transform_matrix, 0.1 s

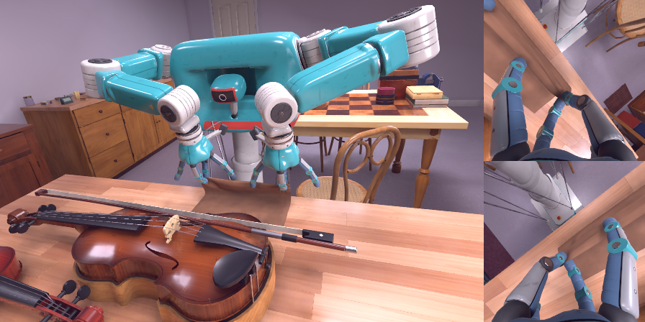R 382 14 65, -28 1 -96, 95 13 -27, 0, tips 0 -5 125, 76 0 121, 0 7 125, -81 0 120. L 383 224 66, -28 0 -96, -95 -14 28, 0, tips 0 4 124, 75 0 122, 0 -6 123, -76 0 122. Camera 954 338 390, -85 -32 -41, -32 94 -9
right matrix: -0.120 0.953 -0.277 0.382 0.992 0.128 0.009 0.014 0.044 -0.274 -0.961 0.065; gripper: 0.000; thumb: 0.000 -0.005 0.125; index: 0.076 0.000 0.121; middle: 0.000 0.007 0.125; ring: -0.081 0.000 0.120
left matrix: 0.130 -0.950 -0.283 0.383 -0.991 -0.136 0.001 0.224 -0.039 0.280 -0.959 0.066; gripper: 0.000; thumb: 0.000 0.004 0.124; index: 0.075 0.000 0.122; middle: 0.000 -0.006 0.123; ring: -0.076 0.000 0.122

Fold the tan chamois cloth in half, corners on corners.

right matrix: -0.114 0.911 -0.395 0.405 0.992 0.129 0.013 0.015 0.063 -0.391 -0.918 0.054; thumb: 0.000 0.029 0.098; middle: 0.000 -0.034 0.085; ring: -0.085 0.000 0.117
left matrix: 0.124 -0.909 -0.397 0.405 -0.991 -0.135 0.001 0.223 -0.054 0.393 -0.918 0.054; thumb: 0.000 -0.027 0.099; index: 0.076 0.000 0.122; middle: 0.000 0.032 0.086
